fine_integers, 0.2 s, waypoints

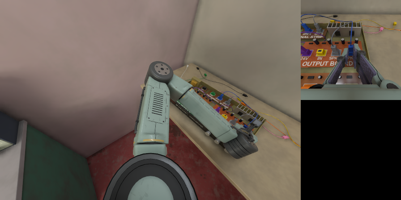R 490 -462 46, 51 -68 -53, -81 -59 -1, 12. Base. Camera 235 0 546, 67 0 -75, 0 -100 0
48972,-46186,4627,21582,-11034,12103,1201,0,0,0

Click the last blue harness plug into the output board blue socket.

48957,-46161,4811,21658,-10999,12163,2949,26,-37,-1
